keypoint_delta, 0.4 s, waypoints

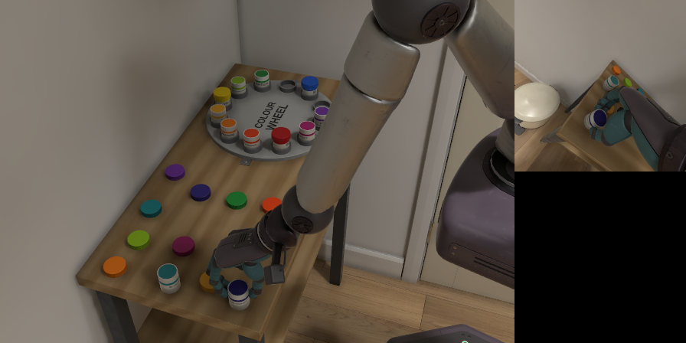R -65 813 613, 0 100 0, -97 0 24, 32, tips 15 23 125, 24 70 126, 6 70 125, -10 40 66, -21 39 60. Base. Camera 848, -3 66 75, 100 4 0

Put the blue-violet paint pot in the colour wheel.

R509445526485501504517501496t501511498i500494499m500495499r500500495l501500496 B500500500
